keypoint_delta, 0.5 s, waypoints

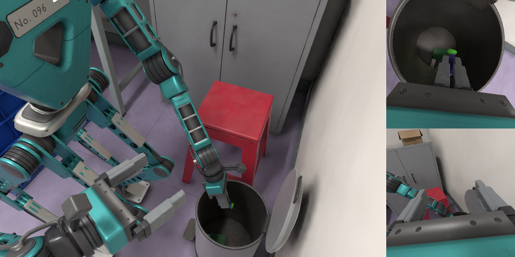R -60 416 246, 73 7 68, 68 -4 -73, 94. L 105 878 433, 32 91 -28, -20 -22 -96, 11. Camera 1244, 0 75 66, 100 0 0

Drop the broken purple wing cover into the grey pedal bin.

L501502500493492463509510539
